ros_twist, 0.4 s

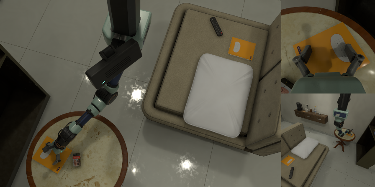R 586 -323 581, 58 -46 -67, -62 -79 0, 96. Base. Camera 619 241 2245, -32 -9 -94, -28 96 0

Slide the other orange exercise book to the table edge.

twist: {linear: {x: -0.159, y: 0.024, z: -0.002}, angular: {x: 0.03, y: 0.03, z: -0.05}}
gripper: {position: 0.096}
cmd_vel: {linear: {x: 0.001, y: -0.001}, angular: {z: 0.000}}
